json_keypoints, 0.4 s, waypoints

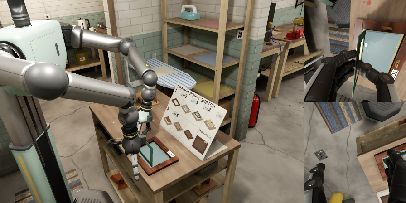R 525 -196 200, -1 0 -100, -36 93 0, 126, tips 0 -75 145, 23 74 147, 0 74 147, -23 74 147. L 493 66 141, -20 -24 -95, 72 63 -31, 0, tips 0 10 143, 23 -4 146, 0 -4 146, -23 -5 146. Base. Camera 751 -869 878, -17 86 -48, 99 16 -5
{"right": {"points": [525.6, -196.6, 320.4, 551.3, -264.4, 200.0, 498.2, -128.3, 200.7], "thumb": [0.0, -75.3, 145.1], "index": [23.0, 73.6, 146.7], "middle": [0.0, 73.6, 146.7], "ring": [-23.0, 73.6, 146.7]}, "left": {"points": [516.8, 94.9, 255.1, 500.1, 72.3, 138.0, 485.8, 59.8, 144.1], "thumb": [0.0, 9.7, 143.4], "index": [23.0, -4.1, 146.0], "middle": [0.0, -4.5, 146.1], "ring": [-23.0, -5.0, 146.4]}, "base": [0.0, 0.0, 0.000]}

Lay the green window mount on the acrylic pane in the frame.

{"right": {"points": [525.7, -196.2, 320.3, 551.4, -264.2, 200.1, 498.3, -128.1, 200.6]}, "left": {"points": [525.9, 102.7, 252.2, 502.4, 74.4, 137.5, 488.6, 62.2, 145.2], "thumb": [0.0, -5.2, 136.4], "index": [23.0, 5.0, 141.9], "middle": [0.0, 4.8, 141.9], "ring": [-23.0, 4.0, 142.4]}}
